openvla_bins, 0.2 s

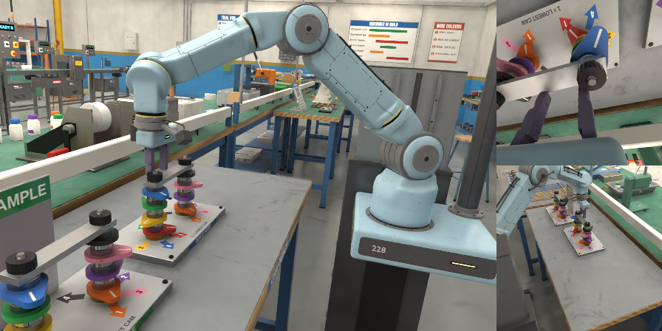R -209 8 807, -7 96 27, -34 23 -91, 41. Camera 404, 6 -96 -27

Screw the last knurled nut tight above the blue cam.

145 130 124 126 148 134 146
